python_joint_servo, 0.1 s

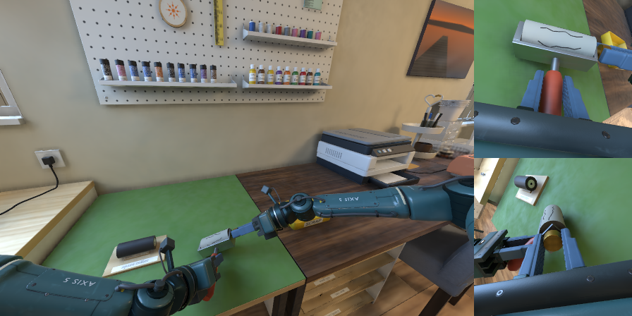R joints 102 64 -122 111 -29 21 141, 471 -143 846, 31 81 -50, 65 -56 -51, 25. L joints 92 22 -119 122 8 -53 -46, 432 -60 805, 62 -58 -53, -32 -80 50, 27. Torso joints 268. Base. Camera 118 -28 1235, 89 -28 -36, -30 -95 0
right.servo_j([1.773, 1.115, -2.134, 1.944, -0.501, 0.371, 2.464])
right.gripper.move(0.025)
left.servo_j([1.603, 0.385, -2.069, 2.134, 0.143, -0.922, -0.805])
left.gripper.move(0.027)
torso.move(0.268)
base.move(0.000, 0.000, 0.000)

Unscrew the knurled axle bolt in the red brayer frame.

right.servo_j([1.669, 1.141, -2.003, 1.942, -0.637, 0.406, 2.069])
right.gripper.move(0.000)
left.servo_j([1.602, 0.388, -2.069, 2.135, 0.140, -0.918, -0.804])
left.gripper.move(0.000)
